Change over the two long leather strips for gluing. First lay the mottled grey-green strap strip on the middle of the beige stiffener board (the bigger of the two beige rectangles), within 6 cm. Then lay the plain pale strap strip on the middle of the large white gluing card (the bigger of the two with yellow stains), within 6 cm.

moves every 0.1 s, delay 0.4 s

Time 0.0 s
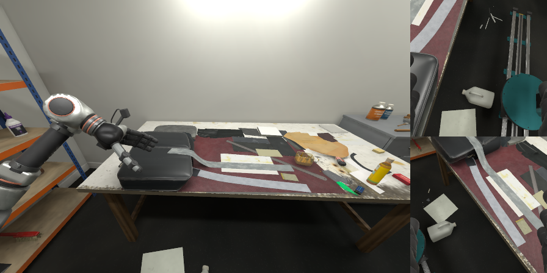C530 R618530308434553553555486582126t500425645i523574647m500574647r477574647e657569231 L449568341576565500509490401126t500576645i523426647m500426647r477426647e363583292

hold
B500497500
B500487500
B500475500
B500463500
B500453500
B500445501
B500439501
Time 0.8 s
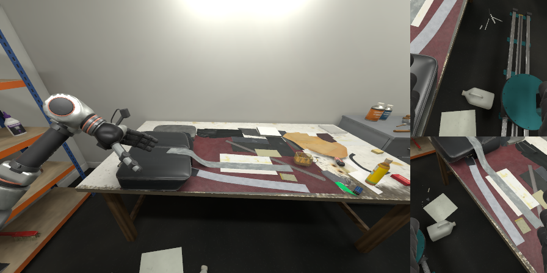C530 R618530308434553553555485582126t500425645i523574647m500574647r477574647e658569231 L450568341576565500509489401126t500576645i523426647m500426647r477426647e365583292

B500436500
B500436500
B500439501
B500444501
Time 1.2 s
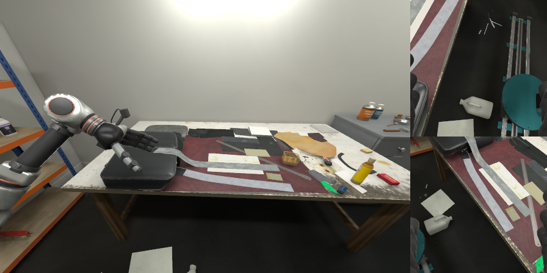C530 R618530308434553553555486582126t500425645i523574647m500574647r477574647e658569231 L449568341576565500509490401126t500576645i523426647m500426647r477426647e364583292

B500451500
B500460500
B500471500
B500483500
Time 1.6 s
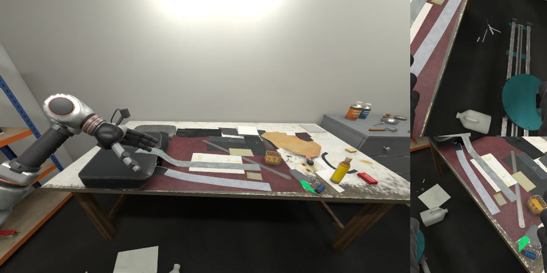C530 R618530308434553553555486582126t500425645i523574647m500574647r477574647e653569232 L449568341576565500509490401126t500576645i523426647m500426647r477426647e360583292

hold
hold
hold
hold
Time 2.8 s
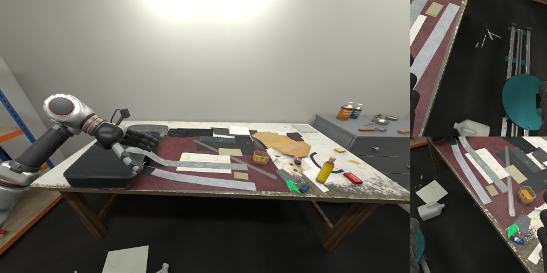C530 R618530308434553553555486582126t500425645i523574647m500574647r477574647e657569231 L449568341576565500509490401126t500576645i523426647m500426647r477426647e363583292

R500512500e500512500 L500512500e500512500
R500519500e500519500 L500519500e500519500
R500524500e500524500 L500524500e499523499
R500527500e499527500 L500527500e499524498
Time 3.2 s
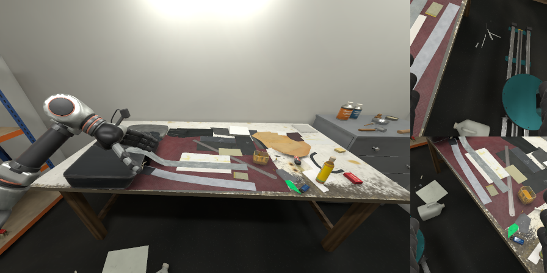C530 R618530308434553553555486582126t500425645i523574647m500574647r477574647e657569231 L449568341576565500509490401126t500576645i523426647m500426647r477426647e363583292

R500523500e500523500 L500524500e500522499
R500520500e500520500 L500520500e500520500
R500520500e500520500 L500520500e500520500
R500520500e500520500 L500519500e500520500
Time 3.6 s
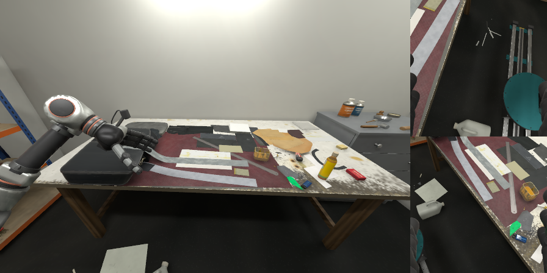C530 R618531308434553553555486582126t500425645i523574647m500574647r477574647e657569231 L449569341576565500509490401126t500576645i523426647m500426647r477426647e363582292

R500519500e500519500 L500519500e500519501
R500520500e500520500 L500520500e500520501
R500519500e500519500 L500520500e501521501
R500515500e501515500 L500515500e501518502
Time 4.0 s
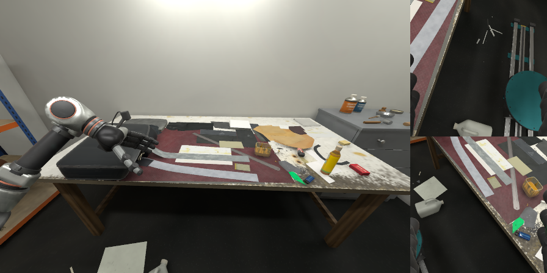C530 R618532308434553553555486582126t500425645i523574647m500574647r477574647e657571231 L449570341576565500509490401126t500576645i523426647m500426647r477426647e363584291

R500508500 L500508500e501511502
hold
hold
hold
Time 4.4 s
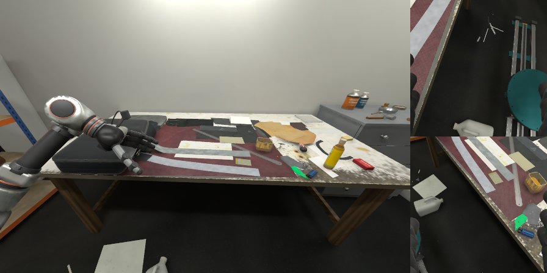C530 R618531308434553553555486582126t500425645i523574647m500574647r477574647e657570231 L449569341576565500509490401126t500576645i523426647m500426647r477426647e363583292

hold
hold
Li500498499r500498499
Li500490495r500490495
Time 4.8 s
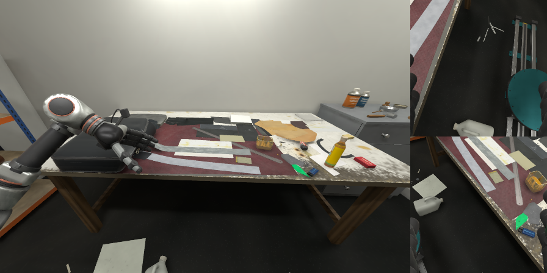C530 R618530308434553553555486582126t500425645i523574647m500574647r477574647e657569231 L449568341576565500509490401126t500576645i523426647m500426647r477426647e363583292

Li500486493r500486493
Li500480489r500480489
Li500485491r500485491
Li500487491r500487491
Li500491493r500491493
hold
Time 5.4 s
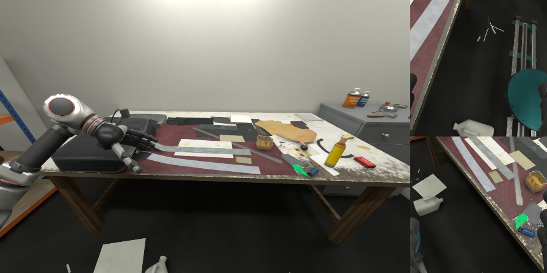C530 R618530308434553553555486582126t500425645i523574647m500574647r477574647e657569231 L449568341576565500509490401126t500576645i523418643m500426647r477418643e363583292

hold
Ri500503499r500503499
Ri500511495r500511495
Ri500517491r500517491
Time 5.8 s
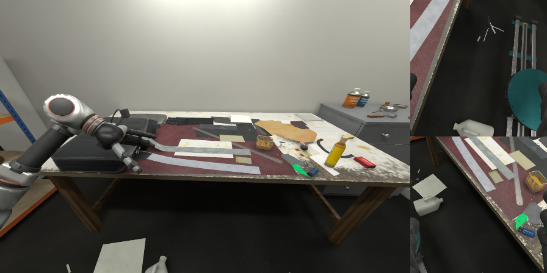C530 R618530308434553553555486582126t500425645i523574647m500574647r477574647e657569231 L449568341576565500509490401126t500576645i523400632m500426647r477400632e363583292

Ri500521487r500521487
Ri500516489r500516489
Ri500511492r500511492
Ri500507495r500507495
hold
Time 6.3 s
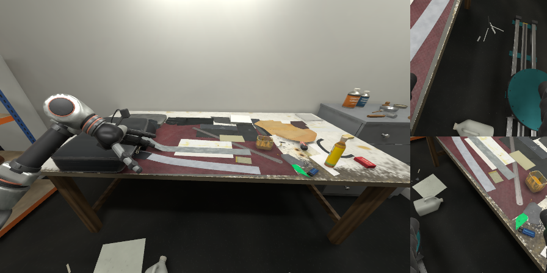C530 R618530308434553553555486582126t500425645i523586641m500574647r477586641e657569231 L449568341576565500509490401126t500576645i523398630m500426647r477398630e363583292

Ri500502498r500502498
hold
Ri500501499r500501499e499505507
Ri500502498r500502498e499507511
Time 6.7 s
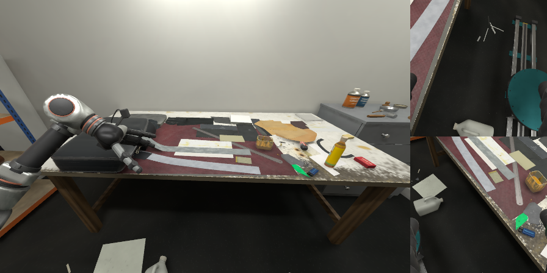C530 R618530308434553553555486582126t500424645i523601630m500574647r477601630e657569231 L449568341576565500509490401126t500576645i523398630m500426647r477398630e363583292

Re499506511
Ri500504496r500504496e498508514
R500500500i500504496r500504496e498507514
Ri500503498r500503498e497509517
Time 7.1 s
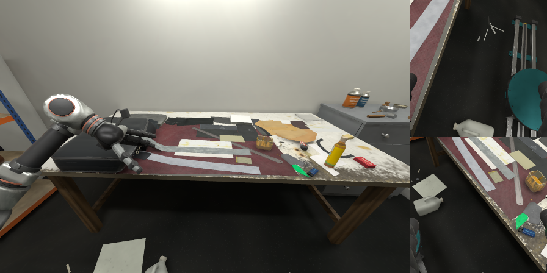C530 R618531308434553553555486582126t500424645i523599632m500574647r477599632e657570233 L449569341576565500509490401126t500576645i523398630m500426647r477398630e363583292

Re496510520
Ri500503497r500503497e495510522
Re494509524
R500499501499501500500t500503500m500497500e495505520 L500499501500499500500t500497500m500504500
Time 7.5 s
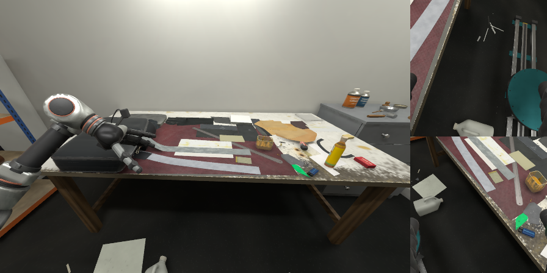C530 R618530308434553553555486582126t500424645i523599632m500574647r477599632e656574240 L449568341576565500509490401126t500576645i523398630m500426647r477398630e363583292

R498498507498504499500t500509500m500491500e499497508 L500497506500495501500t500491500m500509500
R496497513496509499500t500512500m500488500e503487497 L500495511499491503500t500488500m500512500
R490498521494513498500t500511500m500489500e505482491 L499493517499487505500t500489500m500511500
R484503529494515498500t500508499m500490499e505479490 L499495523499485505500t500492500m500511500
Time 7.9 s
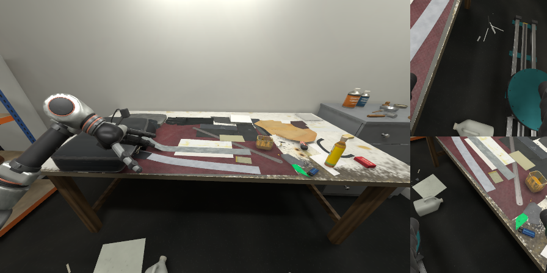C530 R618530308434553554555486582126t500425645i523602629m500574647r477602629e654578250 L449568341576565500509490401126t500575645i523398630m500426647r477398630e363583292

R478509535494516498500t500507499m500489499e505477490 L498498527498484505500t500493500m500511500
R474514538494516499500t500506500m500489500e501480504 L497500528498483505500t500494500m500511500
R472518539494515499500t500507500m500488500e496494523 L497503528499484506500t500494499m500511500
R469520539495514499500t500507500m500487500 L497505528499486505500t500493499m500511500
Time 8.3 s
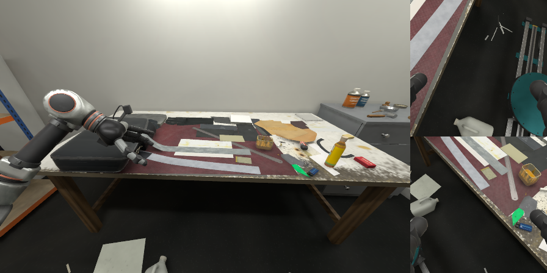C530 R615530315444559558566490574106t500437646i523603629m500560647r477603629e655570247 L449566348572569511525489404106t500563646i523398630m500440647r477398630e364578295

R468523539495513499500t500508500m500489500 L497506527499487504500t500492499m500511500
R468523538496512499500t500509500m500495500 L496507526500487505500t500491500m500505500
R469524536496512499500t500509500m500496500 L496507525500487505500t500491500m500504500
R469525535496511499500t500509500 L497508524500488504500t500491500
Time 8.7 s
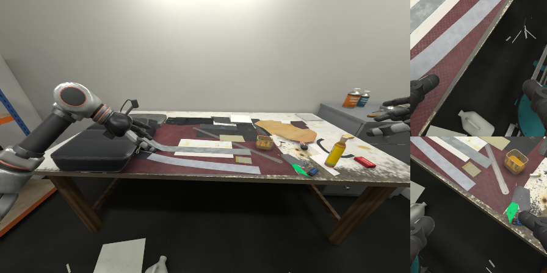C529 R605537332459566563581495558085t500444645i523603629m500546647r477603629e654565256 L448567360562575524547489413085t500556645i523398630m500453647r477398630e367574300

R468526536496511498500t500509500 L497510524499489504500t500496500m500501500
R468527536495511498500t500501500i500499501m500493500r500499501 L497510524499489504500t500494500i500501500m500515498r500501500
R468527535495511499500t500512498i500495504m500477495r500495504 L496510524500488504500t500499500i500499499m500501500r500499499
R469527535496511499500t500504499i500500501m500501500r500500501 L496511524500488504500t500496500i500499499m500503500r500499499
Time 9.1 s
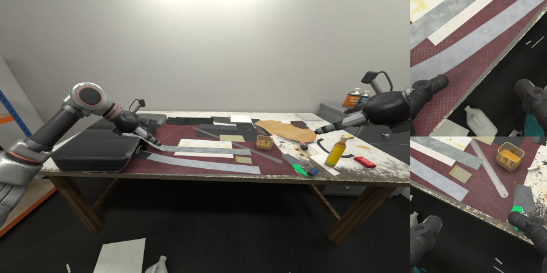C530 R593546346471571564590497544070t500452645i523603629m500539647r477603629e649567269 L446569370553579533562491422070t500548645i523398630m500460647r477398630e370572302

R469528535496511499500t500503500i500501499r500501499 L497511524499488504500m500493501
R469529535496511499500 L497512524499489504500i500497497m500496500r500497497
R470529535495512498500 L497513524500488504500
R470529535495512498500 L497513524500488504500i500497497r500497497
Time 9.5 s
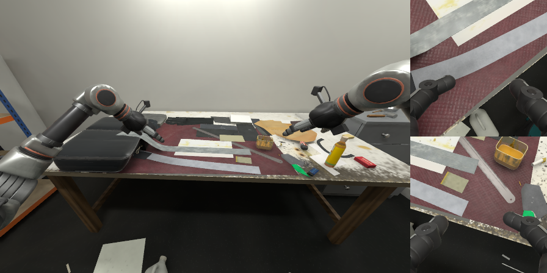C530 R578559363484577562596498527046t500461645i523600631m500525645r477600631e635568290 L445574382540582540576494435058t500543645i523400632m500467646r477400632e375570307

R471530535495513498500 L498514524499487505500
R473530535495513499500 L499515524499486505500
R475529533495513499500 L498515523499486505500
R478527529495513498500 L498514522500487505500
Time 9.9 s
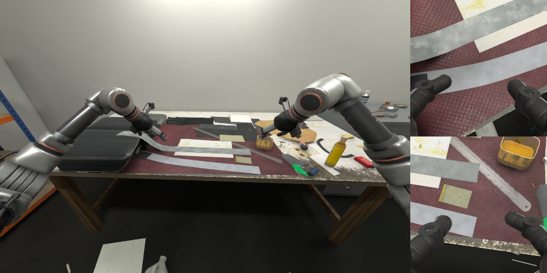C530 R566571379497582557599497510057t500461645i523602629m500536646r477602629e620569304 L443580393528585545586498450060t500540645i523400631m500463647r477400631e380568311

R482523524496511498500 L499514519500489504500
R487519520497508499500 L500513516500491503500
R492517517499505500500 L501511514500495502500
R495515514 L501510512
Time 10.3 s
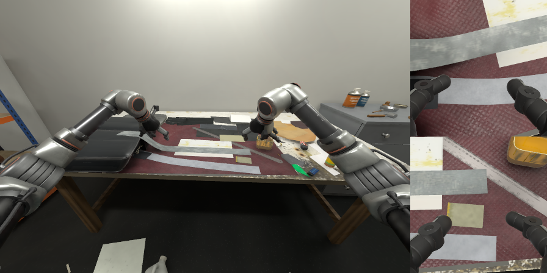C530 R555584393509587549599495491058t500461645i523602629m500537646r477602629e603569314 L441586404513588547595503468060t500540645i523400631m500462647r477400631e388566316

R497509508 L500507507
hold
hold
hold
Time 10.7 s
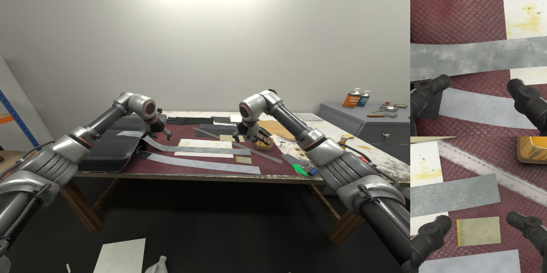C530 R551592402515588544598493480058t500461645i523602629m500537646r477602629e594569318 L441592411504588547597507478060t500540645i523400631m500462647r477400631e393566319

R501510506497500501500
R501520512494500503500
R501526515491500505500
R502528516490501505500
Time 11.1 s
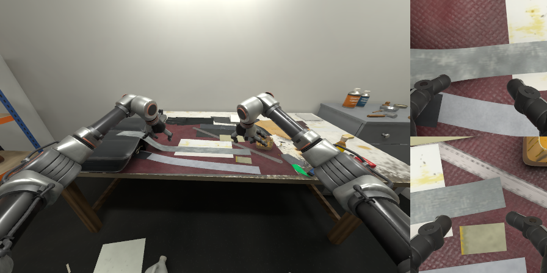C530 R550593403515588545598493481058t500461645i523602629m500537646r477602629e594569318 L441593412504588547597507478060t500540645i523400631m500462647r477400631e393567319

R502526513491501505500
R501523509493501505500
R500519505494500503500
R500516503496500502500
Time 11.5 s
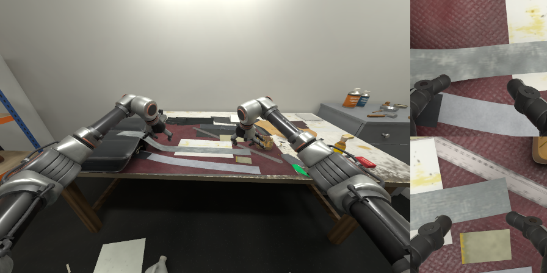C530 R551602408510593535598496481058t500461645i523602629m500537646r477602629e586570320 L441593412504588547597507478060t500540645i523400631m500462647r477400631e393567319

R501513502
R501511501
R501511501
hold
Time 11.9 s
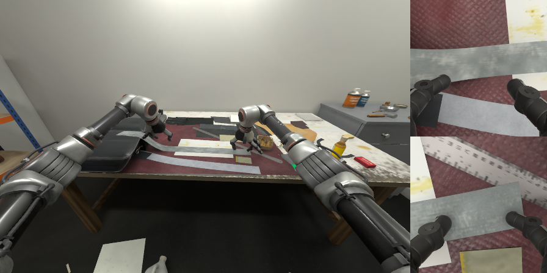C530 R551611411505597525598500480058t500461645i523602629m500537646r477602629e580569321 L441593412504588547597507478060t500540645i523400631m500462647r477400631e393567319

Rm500500501
hold
Rm500500502
R501510501
